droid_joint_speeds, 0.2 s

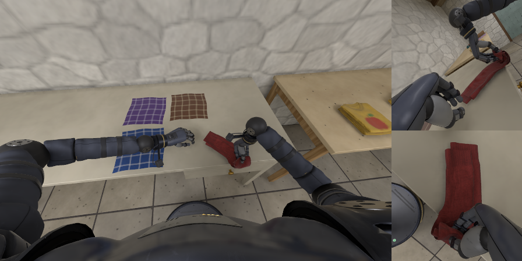R joints 12 40 -27 115 43 -105 27, 352 -252 843, -62 -11 -78, 76 13 -63, 6, tips 15 37 123, 21 58 125, 4 59 125, -12 54 122, -28 57 109. L joints 64 42 -107 103 71 6 -10, 452 -7 874, 18 -50 -85, -29 80 -53, 8, tips 15 -35 124, 21 -58 125, 4 -59 126, -12 -59 122, -28 -61 109. Torso joints 754. Base. Head -5 55. Camera 121 -7 1454, 57 -5 -82, -9 -100 0

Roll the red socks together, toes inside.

[-0.06, 0.00, -0.01, -0.03, -0.07, 0.16, -0.04, 1.00, 0.000, 0.000, 0.000, 0.000, 0.000, 0.000, 0.000, 0.000, 0.000, 0.000, 0.000, 0.000, 0.000, 0.000, 0.000, -0.02, 0.00, 0.02, 0.00, 0.00, -0.01, -0.02, 0.91, 0.000, 0.000, 0.000, 0.000, 0.000, 0.000, 0.000, 0.000, 0.000, 0.000, 0.000, 0.000, 0.000, 0.000, 0.000, 0.002, 0.000, 0.000, 0.00, 0.00, 0.00]
